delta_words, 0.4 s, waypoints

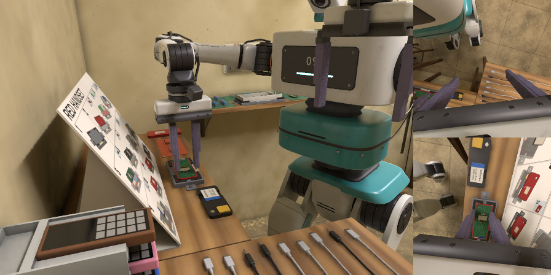R -62 316 687, 0 100 0, -96 0 -27, 38. L 259 139 520, 0 100 0, 62 0 -78, 128. Base. Camera 358, -1 34 94, 100 4 0

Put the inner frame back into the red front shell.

R right 58 near 108 open 24 L right 0 B500500500
